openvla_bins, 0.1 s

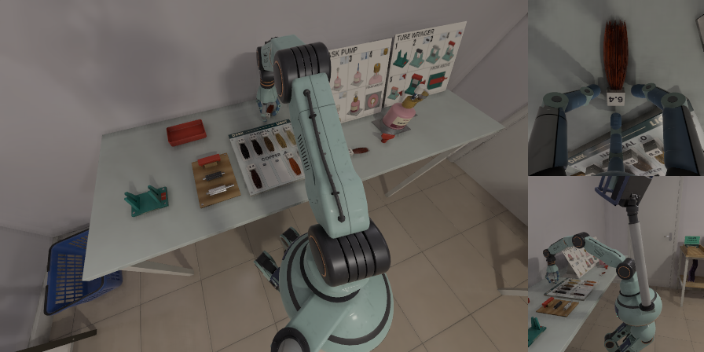R 15 -300 857, 1 52 85, 69 62 -38, 51, tips 0 -34 147, 29 17 146, -29 17 146. Base. Camera 598, 0 -52 -86

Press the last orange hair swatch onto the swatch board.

128 128 128 128 128 128 89 128 130 128 127 127 128 130 127 128 128 128 128
